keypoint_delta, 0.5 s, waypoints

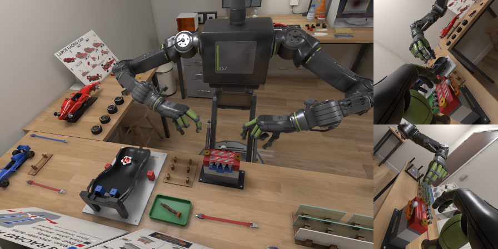R -44 544 560, 37 86 -35, 81 -48 -33, 62, tips 14 8 125, 24 85 125, 6 86 126, -10 40 66, -21 39 60. L 179 552 492, -43 90 -5, 84 38 -38, 62, tips 15 -8 124, 24 -85 125, 6 -85 125, -10 -41 66, -22 -39 60. Base. Camera 751, -7 68 73, 99 10 0

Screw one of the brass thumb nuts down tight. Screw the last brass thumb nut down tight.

R501500501503498498496503500t500500500i500500500m500500500r500500500l500500500 L525497516492499498479480459t500500500i500500500m500500500r500500500l501500499 B500500500
